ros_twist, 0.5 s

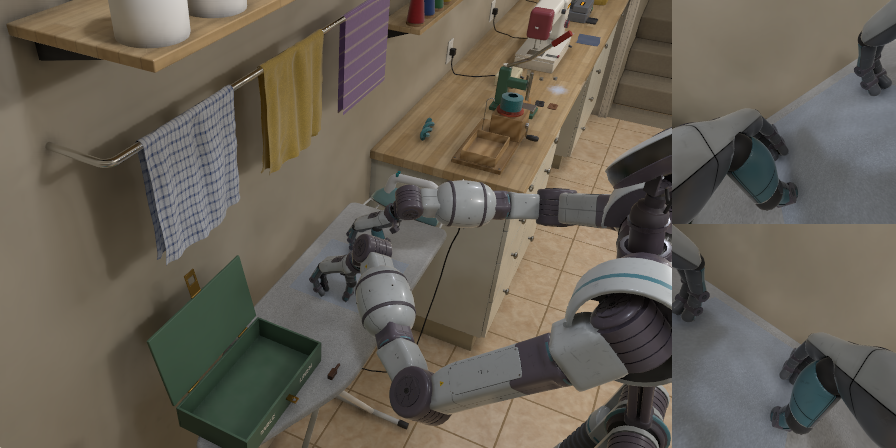R 787 -290 900, 3 0 -100, 100 3 3, 49, tips 21 23 153, 30 92 155, 6 93 154. L 777 -68 900, 3 0 -100, -100 -1 -3, 49, tips 22 -23 153, 30 -92 155, 6 -93 154. Base. Camera 92 1224 2210, 38 -71 -59, -88 -48 2

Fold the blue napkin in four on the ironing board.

right_twist: {linear: {x: 0.015, y: 0.000, z: 0.003}, angular: {x: 0.00, y: -0.01, z: 0.00}}
right_gripper: {position: 0.027}
right_thumb: {thumb_x: -0.001, thumb_y: 0.006, thumb_z: 0.000}
right_index: {index_x: 0.000, index_y: -0.010, index_z: 0.001}
right_middle: {middle_x: 0.000, middle_y: -0.011, middle_z: 0.000}
left_twist: {linear: {x: 0.015, y: 0.000, z: 0.003}, angular: {x: 0.00, y: 0.00, z: 0.00}}
left_gripper: {position: 0.026}
left_thumb: {thumb_x: 0.000, thumb_y: -0.003, thumb_z: 0.000}
left_index: {index_x: 0.000, index_y: 0.010, index_z: 0.001}
left_middle: {middle_x: 0.000, middle_y: 0.013, middle_z: 0.000}
cmd_vel: {linear: {x: 0.000, y: 0.000}, angular: {z: 0.000}}
